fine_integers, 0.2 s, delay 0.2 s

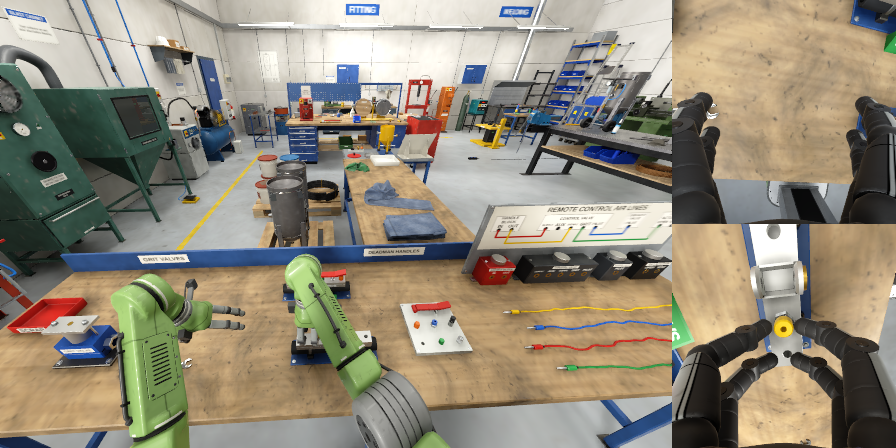R 517 49 98, 0 0 -100, -100 9 0, 20, tips 18 -18 146, 18 18 146, -18 14 145, -18 -14 145. L 516 314 157, 38 -9 -92, 11 -98 15, 126, tips 18 74 147, 18 -74 147, -18 -74 147, -18 74 147. Base. Camera 123 -3 735, 84 -5 -54, -6 -100 0
51669,4942,9778,21219,-23152,51,1974,1815,-1808,14592,1842,1767,14632,-1842,1378,14465,-1842,-1422,14484,51602,31361,15740,29571,2092,5749,12610,1843,7401,14657,1842,-7408,14653,-1842,-7408,14653,-1842,7409,14653,0,0,0

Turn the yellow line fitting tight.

50581,4739,9560,27714,-14770,41,2070,1815,-1860,14657,1842,1832,14632,-1842,1885,14649,-1842,-1886,14691,51613,31363,15739,29578,2091,5752,12610,1842,7402,14656,1842,-7410,14652,-1842,-7410,14652,-1842,7410,14652,-12,-14,0
